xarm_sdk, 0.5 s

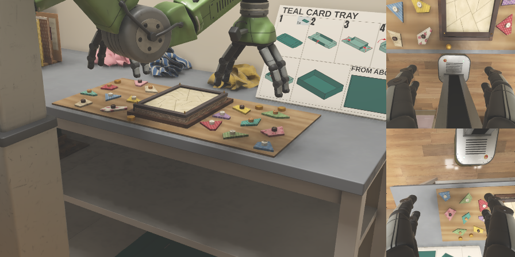R 354 -290 166, 0 0 -100, 0 100 0, 126, tips 18 -74 147, 18 74 147, -18 74 147, -18 -74 147. L 312 57 165, 0 0 -100, 0 -100 0, 126, tips 18 74 147, 18 -74 147, -18 -74 147, -18 74 147. Base. Camera -604 -762 476, 78 51 -37, 55 -84 0
right.set_servo_cartesian([354.3, -290.4, 165.9, -180.0, 0.0, 180.0])
right.set_gripper_position(850)
right.move_thumb(18.4, -73.8, 146.7)
right.move_index(18.4, 73.6, 146.7)
right.move_middle(-18.4, 73.6, 146.7)
right.move_ring(-18.4, -73.6, 146.7)
left.set_servo_cartesian([312.2, 56.6, 165.0, 180.0, 0.0, 0.0])
left.set_gripper_position(850)
left.move_thumb(18.4, 74.0, 146.6)
left.move_index(18.4, -74.1, 146.5)
left.move_middle(-18.4, -74.1, 146.5)
left.move_ring(-18.4, 74.1, 146.5)
base.move(0.0, 0.0, 0.0)

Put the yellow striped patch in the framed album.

right.set_servo_cartesian([355.4, -291.1, 112.2, -180.0, 0.0, 180.0])
left.set_servo_cartesian([312.8, 55.4, 112.2, 179.9, 0.0, 0.0])
base.move(0.0, 0.1, 0.0)
